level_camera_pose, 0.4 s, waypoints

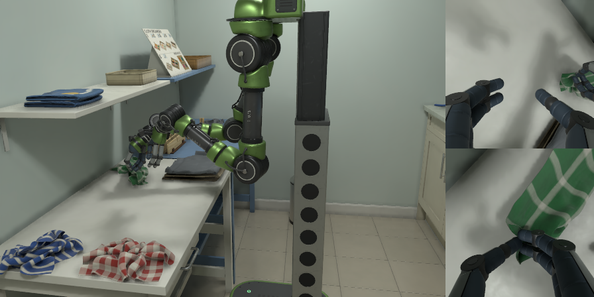R -422 559 1664, -34 94 8, 67 18 72, 0, tips 0 -5 142, 12 6 144, -12 6 144. L -300 464 1480, -36 93 9, -39 -24 89, 46, tips 0 32 146, 12 -31 147, -12 -31 147. Base. Camera 1451, -1 28 96, 100 3 0
R394640666466594508567518572000t500500500i500500500m500500500 L425616620464593509461476589046t500500500i500500500m500500500 B500500500

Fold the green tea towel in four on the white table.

R395640667466594507567518572000t500517490i500486493m500486493 L425616621463593508461477589046 B497519500
